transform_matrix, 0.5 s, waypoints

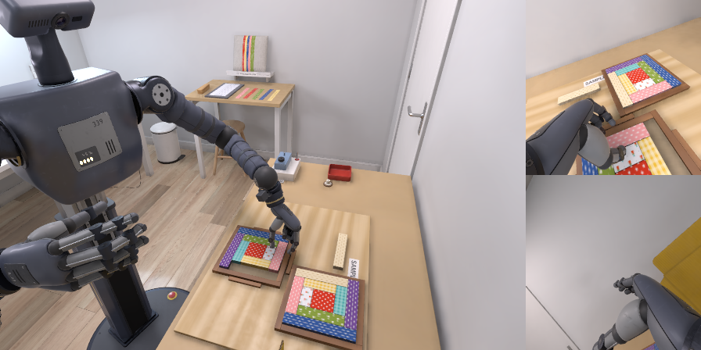R 494 -166 483, 10 99 5, 96 -11 26, 96, tips 15 -12 123, 21 106 124, 4 106 125, -13 107 122, -28 104 102. L 502 267 58, -4 -39 -92, -94 -30 18, 25, tips 15 -19 124, 15 -74 125, 7 -43 67, -10 -42 58, -22 -41 53. Base. Camera 860 -313 751, -50 69 -53, 82 57 -3
right matrix: -0.266 0.959 0.102 0.494 -0.018 -0.111 0.994 -0.166 0.964 0.262 0.047 0.483; gripper: 0.096; thumb: 0.015 -0.012 0.123; index: 0.021 0.106 0.124; middle: 0.004 0.106 0.125; ring: -0.013 0.107 0.122; little: -0.028 0.104 0.102
left matrix: 0.348 -0.937 -0.044 0.502 -0.867 -0.304 -0.394 0.267 0.356 0.175 -0.918 0.058; gripper: 0.025; thumb: 0.015 -0.019 0.124; index: 0.015 -0.074 0.125; middle: 0.007 -0.043 0.067; ring: -0.010 -0.042 0.058; little: -0.022 -0.041 0.053
base: 0.000 0.000 0.000

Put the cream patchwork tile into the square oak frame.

right matrix: -0.265 0.959 0.103 0.495 -0.018 -0.111 0.994 -0.166 0.964 0.262 0.047 0.482
left matrix: 0.273 -0.957 -0.096 0.609 -0.939 -0.287 0.189 0.361 -0.208 0.039 -0.977 0.059; gripper: 0.027; thumb: 0.015 -0.018 0.124; index: 0.015 -0.076 0.125; middle: 0.006 -0.044 0.074; ring: -0.010 -0.040 0.066; little: -0.022 -0.039 0.059
